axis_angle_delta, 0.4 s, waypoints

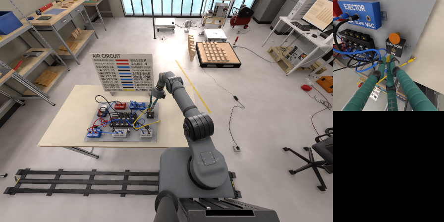R 552 308 98, -44 41 -80, 59 -54 -60, 15. Base. Head 0 57. Camera 10 168 911, 54 0 -84, 0 -100 0

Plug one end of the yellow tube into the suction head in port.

position: 0.3 -0.1 -1.0; gripper: 0.0
base: 0.0 0.0 0.0
